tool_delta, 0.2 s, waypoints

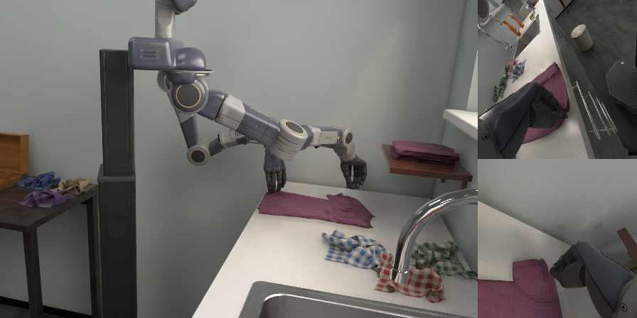R 430 469 1477, 12 99 -2, 59 -5 81, 0, tips 13 46 123, 21 48 125, 3 46 125, -13 47 122, -28 49 109. L 143 502 1491, 11 99 3, 3 -4 100, 0, tips 15 -44 124, 19 -56 125, 5 -50 127, -12 -47 122, -27 -49 109. Base. Camera 1442, 1 25 97, 100 -5 0

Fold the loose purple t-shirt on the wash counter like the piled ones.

R498499490499500500500t502495502i500503501m501504500r500504500l500504500 L500499496499501500500t506463478i501519492m500514492r500500500l500500500 B500500500
